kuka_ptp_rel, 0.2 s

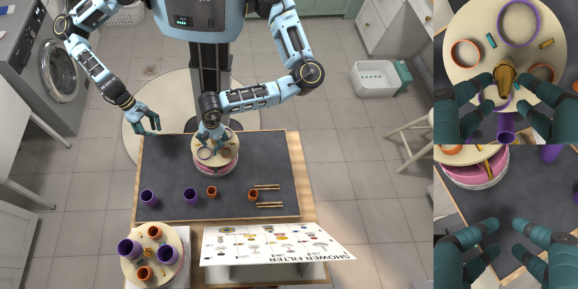R joints 24 61 -49 122 68 -57 68, 403 -138 166, 19 49 -85, 93 -36 0, 14, tips 19 -15 131, 19 15 131, -19 15 131, -19 -15 131. L joints 63 35 -80 105 67 -90 -40, 426 98 178, 0 0 -100, 32 95 0, 28, tips 19 22 131, 19 -22 131, -19 -21 131, -19 21 131. Torso joints 882. Base. Camera 886 197 1034, -47 -8 -88, -15 99 -1

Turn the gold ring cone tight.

R: GRIP(13.8)
L: PTP_REL {A1 -1.53, A2 1.39, A3 1.71, A4 1.16, A5 -0.89, A6 -0.73, A7 24.17}
L: GRIP(27.6)
